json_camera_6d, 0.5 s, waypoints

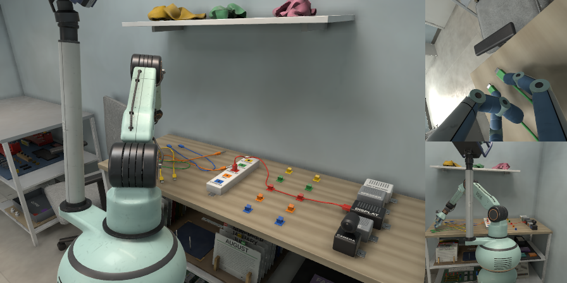R -420 34 1464, -60 66 46, 75 66 4, 33, tips 0 29 103, 19 11 146, -19 11 147. Base. Camera 622, -3 -93 -37
{"arm": {"position": [-0.420, 0.034, 1.464], "rotation": [0.271, -0.370, 0.889, 0.754, 0.655, 0.043], "gripper": 0.033, "thumb": [0.000, 0.029, 0.103], "index": [0.019, 0.011, 0.146], "middle": [-0.019, 0.011, 0.147]}, "base": [0.000, 0.000, 0.000]}

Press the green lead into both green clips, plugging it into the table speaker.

{"arm": {"position": [-0.437, 0.046, 1.474], "rotation": [0.271, -0.371, 0.888, 0.750, 0.659, 0.046], "gripper": 0.033, "thumb": [0.000, 0.029, 0.103], "index": [0.019, 0.011, 0.146], "middle": [-0.019, 0.011, 0.147]}, "base": [0.000, 0.000, 0.000]}
